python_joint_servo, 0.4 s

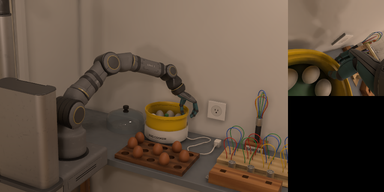R joints 2 54 -30 62 -3 46 50, 603 -251 957, -4 3 -100, 41 -91 -5, 23, tips 13 22 104, 18 57 106, 4 57 105. Torso joints 576. Base. Camera -1159 -934 1701, 84 43 -33, 47 -88 3
arm.servo_j([0.037, 0.946, -0.532, 1.077, -0.045, 0.796, 0.881])
arm.gripper.move(0.023)
arm.move_thumb(0.013, 0.022, 0.104)
arm.move_index(0.018, 0.057, 0.106)
arm.move_middle(0.004, 0.057, 0.105)
torso.move(0.576)
base.move(0.000, 0.000, 0.000)

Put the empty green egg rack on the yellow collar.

arm.servo_j([0.024, 0.878, -0.539, 1.065, -0.054, 0.872, 0.859])
